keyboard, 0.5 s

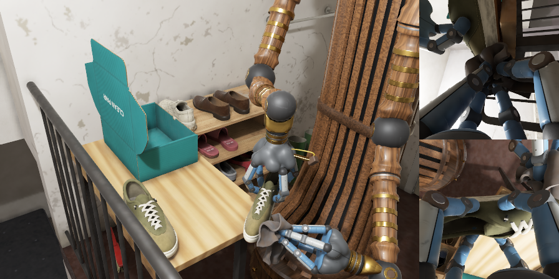R 186 711 903, -1 100 1, -95 -1 -32, 50, tips 0 -35 176, 36 -4 175, -13 34 173, -43 5 178. L 211 758 772, -92 -22 31, 3 77 64, 19, tips 0 30 172, 15 12 185, 2 -9 183, -13 7 185. Base. Camera 777, 1 51 86, 100 -1 0

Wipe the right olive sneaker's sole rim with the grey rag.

R> d4 s3 e7 x15 index 0 -1 1 ring 0 1 1 L> d7 r2 w16 x15
